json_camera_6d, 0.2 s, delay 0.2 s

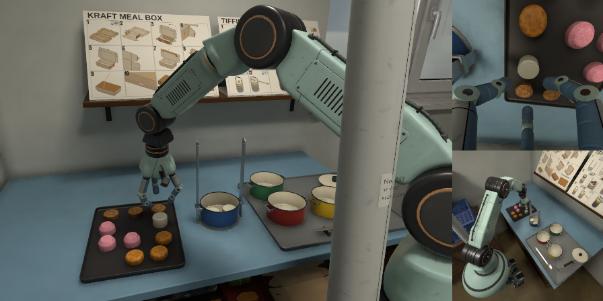R -193 133 882, -9 86 50, -99 -14 7, 51, tips 0 -34 147, 29 17 147, -29 17 147. Base. Camera 545, 3 -93 -37
{"arm": {"position": [-0.193, 0.133, 0.882], "rotation": [-0.129, 0.487, -0.864, -0.988, -0.138, 0.070], "gripper": 0.051, "thumb": [0.000, -0.034, 0.147], "index": [0.029, 0.017, 0.147], "middle": [-0.029, 0.017, 0.147]}, "base": [0.000, 0.000, 0.000]}

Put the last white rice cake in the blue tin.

{"arm": {"position": [-0.194, 0.136, 0.884], "rotation": [-0.128, 0.492, -0.861, -0.987, -0.144, 0.065], "gripper": 0.051, "thumb": [0.000, -0.034, 0.147], "index": [0.029, 0.016, 0.147], "middle": [-0.029, 0.017, 0.147]}, "base": [0.000, 0.000, 0.000]}
